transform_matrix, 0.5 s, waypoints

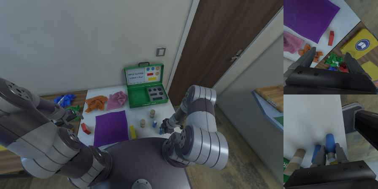R 233 -207 71, 2 31 -95, -99 10 1, 33. L 325 393 244, 16 9 -98, -48 87 0, 94. Base. Head -9 52. Camera 16 -11 839, 61 -9 -78, -15 -99 0
right matrix: -0.102 -0.995 0.023 0.233 -0.945 0.104 0.309 -0.207 -0.310 0.010 -0.951 0.071; gripper: 0.033
left matrix: -0.861 -0.484 0.157 0.325 -0.476 0.875 0.091 0.393 -0.181 0.004 -0.983 0.244; gripper: 0.094
base: 0.000 0.000 0.000
head: -0.152 0.900

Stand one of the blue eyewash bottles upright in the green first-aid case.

right matrix: -0.134 -0.990 0.039 0.246 -0.943 0.140 0.302 -0.208 -0.305 0.004 -0.952 0.157; gripper: 0.031
